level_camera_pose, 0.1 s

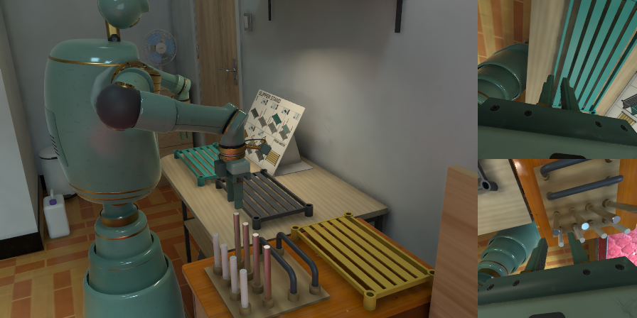R -33 506 1041, 0 100 -1, 39 -1 -92, 38. L -249 559 1777, 1 100 0, 92 -1 38, 14. Base. Camera 714, -2 35 94, 100 5 0
R492627510500600499539499408038 L438640694501600500592499538014 B500500500

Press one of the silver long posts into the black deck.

hold
